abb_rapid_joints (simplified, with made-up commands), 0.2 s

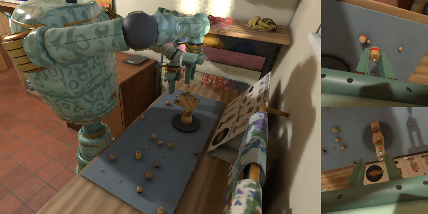R joints 106 -2 -103 67 -103 100 -127, 481 50 269, 0 0 -100, 30 95 0, 41. L joints 49 49 -61 114 102 -117 78, 390 234 96, 0 0 -100, 30 95 0, 20. Torso joints 461. Base. Camera 483 -671 617, -14 81 -58, 98 19 4
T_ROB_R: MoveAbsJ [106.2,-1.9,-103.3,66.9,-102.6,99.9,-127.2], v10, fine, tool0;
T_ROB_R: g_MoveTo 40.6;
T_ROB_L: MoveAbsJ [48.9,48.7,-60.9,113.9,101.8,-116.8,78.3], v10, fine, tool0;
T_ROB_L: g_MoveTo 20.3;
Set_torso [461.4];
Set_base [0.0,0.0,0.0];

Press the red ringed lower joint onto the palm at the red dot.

T_ROB_R: MoveAbsJ [107.7,7.2,-102.1,78.6,-103.9,100.4,-124.7], v300, fine, tool0;
T_ROB_L: MoveAbsJ [56.8,43.8,-62.6,111.0,109.6,-123.3,84.5], v300, fine, tool0;
T_ROB_L: g_MoveTo 0.0;
Set_torso [459.7];
Set_base [0.1,-0.1,0.0];
